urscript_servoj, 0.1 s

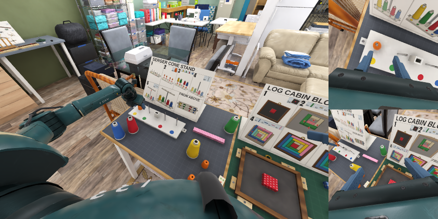R joints 0 56 32 137 -102 86 6, 396 -320 325, 69 32 -65, 43 -90 0, 110. L joints 46 48 -49 82 -127 68 19, 582 334 71, 40 -4 -92, -11 -99 -1, 54. Torso joints 457. Base. Head 18 44. Camera 107 25 569, 69 22 -70, 30 -95 0
servoj([-0.0019, 0.9807, 0.5630, 2.3876, -1.7812, 1.4999, 0.1124]) # right
rq_move(0) # right
servoj([0.7992, 0.8299, -0.8616, 1.4333, -2.2079, 1.1903, 0.3310]) # left
rq_move(130) # left
set_torso([0.457])
set_base([0.000, 0.000, 0.0000])
set_head([0.3073, 0.7686])

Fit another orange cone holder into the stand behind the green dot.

servoj([0.7613, 0.8704, -0.8777, 1.6283, -2.2055, 1.2382, 0.3636]) # left
set_base([0.000, 0.000, -0.0001])
